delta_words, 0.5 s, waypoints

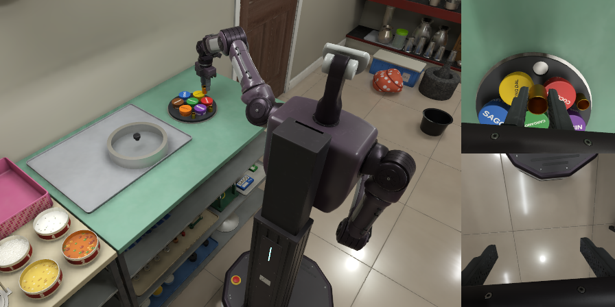R 563 1120 1051, 0 100 0, -80 0 61, 110. L -93 954 1546, 0 100 0, 65 0 -76, 25. Base. Camera 1851, 2 67 74, 100 -3 0

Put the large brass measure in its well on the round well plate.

R right 0 L right 19 down 10 away 10 cw 3 close 6 B500500500
